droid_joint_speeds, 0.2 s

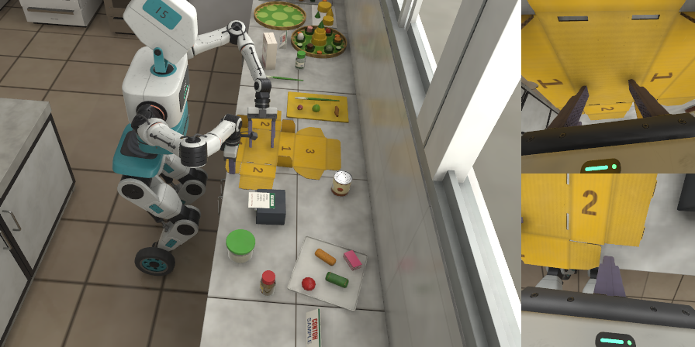R joints 117 46 -121 127 -82 71 -103, 355 -184 35, 1 0 -100, -5 -100 0, 0. L joints 100 33 -115 100 114 -37 147, 467 1 19, 5 -58 -81, 100 8 0, 84. Torso joints 272. Base. Camera 478 -1505 1434, 0 69 -73, 100 6 5

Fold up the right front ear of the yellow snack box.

[-0.14, -0.02, -0.07, 0.02, -0.19, -0.11, 0.08, 1.00, 0.00, 0.00, 0.00, 0.01, 0.00, 0.00, 0.00, 0.34, 0.000, 0.000, 0.000, 0.00]
